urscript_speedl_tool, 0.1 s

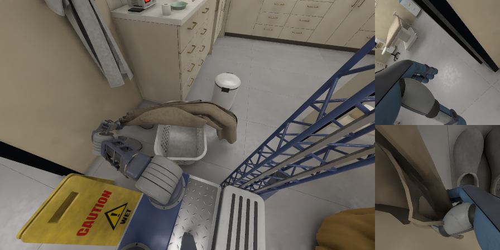R -566 857 650, -18 26 95, 13 96 -24, 17, tips 13 35 101, 19 61 104, 4 67 104, -11 60 102. L -636 286 -2, 0 100 0, 95 0 -32, 81, tips 13 10 103, 18 -89 104, 3 -89 105, -11 -90 102. Head -71 54. Camera 1116, 0 81 58, 100 0 0

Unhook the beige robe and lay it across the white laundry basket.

speedl(in_tool([0.032, 0.056, -0.005, -0.02, 0.05, -0.15]), a=5) # right
rq_move(249) # right
set_thumb([0.000, 0.000, 0.000]) # right
set_index([0.000, 0.000, 0.000]) # right
set_middle([0.000, 0.000, 0.000]) # right
set_ring([0.000, 0.000, 0.000]) # right
speedl(in_tool([0.000, 0.000, 0.000, 0.00, 0.00, 0.00]), a=5) # left
rq_move(0) # left
set_thumb([0.000, 0.000, 0.000]) # left
set_index([0.000, 0.000, 0.000]) # left
set_middle([0.000, 0.000, 0.000]) # left
set_ring([0.000, 0.000, 0.000]) # left
set_head([0.00, 0.00])
